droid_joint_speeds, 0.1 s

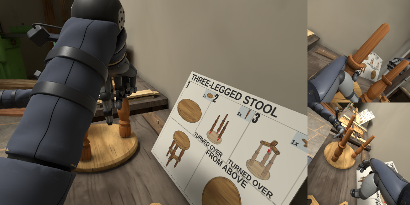R joints 23 44 -6 131 76 -96 -12, 404 -205 242, 0 0 -100, 50 87 0, 60, tips 15 9 124, 24 84 126, 6 84 125, -10 40 66, -22 39 60. L joints -17 31 -14 116 114 -28 -12, 394 73 155, 1 -99 -12, -99 1 -16, 44, tips 0 28 112, 19 -31 80, 5 -32 77, -8 -25 78, -19 -30 93. Torso joints 696. Base. Camera 260 -635 437, 47 80 -37, 86 -51 -2

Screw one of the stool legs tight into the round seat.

[1.04, 0.35, -0.73, -0.48, 1.06, -0.13, -0.71, 0.53, 0.000, 0.060, 0.000, 0.000, -0.080, 0.000, 0.000, -0.070, 0.000, 0.000, 0.000, 0.000, 0.000, 0.000, 0.000, -0.02, -0.04, 0.02, -0.04, 0.02, -0.04, -0.06, 0.54, 0.000, 0.000, 0.000, 0.000, 0.000, 0.000, 0.000, 0.000, 0.000, 0.000, 0.000, 0.000, 0.000, 0.000, 0.000, 0.004, 0.000, 0.000, 0.00]
